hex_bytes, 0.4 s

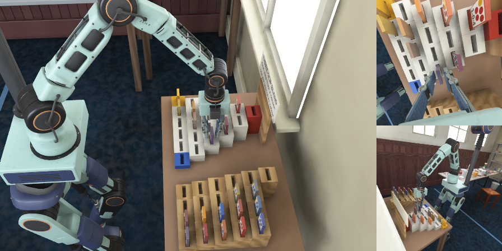R 87 1058 833, 1 100 0, 100 -1 6, 26. Base. Camera 1153, 0 78 63, 100 0 0

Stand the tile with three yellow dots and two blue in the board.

76C8225CF800800800CFF800800800
